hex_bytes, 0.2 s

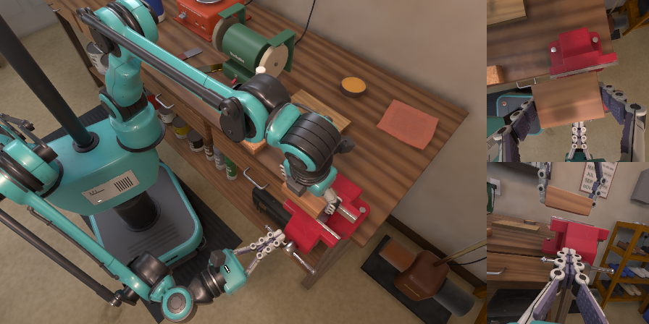R 65 667 219, 83 -1 56, 56 0 -83, 0. L 135 576 294, 18 97 18, 70 0 -71, 99. Camera 730, -2 84 55, 100 2 0

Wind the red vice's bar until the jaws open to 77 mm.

63690282B800800800FFF8037F87FD8008008003B0
